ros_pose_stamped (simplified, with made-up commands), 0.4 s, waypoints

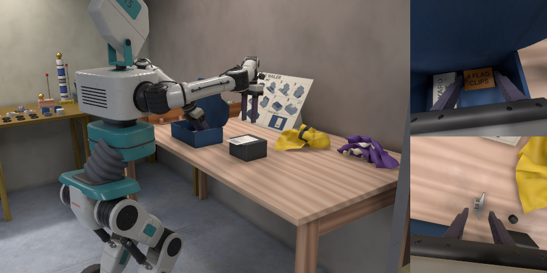R 578 -263 105, -5 1 -100, -21 -98 0, 53. L 458 -103 21, 48 -15 -87, -29 -96 0, 81. Base. Camera -830 -1249 536, 71 64 -29, 66 -75 -2
right_pose: {position: {x: 0.5777, y: -0.2635, z: 0.1048}, orientation: {x: -0.994, y: 0.105, z: 0.025, w: 0.002}}
right_gripper: {position: 0.0533}
left_pose: {position: {x: 0.4583, y: -0.1033, z: 0.0213}, orientation: {x: 0.956, y: -0.143, z: 0.255, w: 0.040}}
left_gripper: {position: 0.0813}
base: {forward: 0.0000, left: 0.0000, turn_left: 0.000}

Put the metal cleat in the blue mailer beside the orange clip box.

right_pose: {position: {x: 0.5743, y: -0.2615, z: 0.0683}, orientation: {x: -0.994, y: 0.105, z: 0.025, w: 0.002}}
right_gripper: {position: 0.0463}
left_pose: {position: {x: 0.4472, y: -0.0980, z: 0.0774}, orientation: {x: 0.956, y: -0.138, z: 0.255, w: 0.040}}
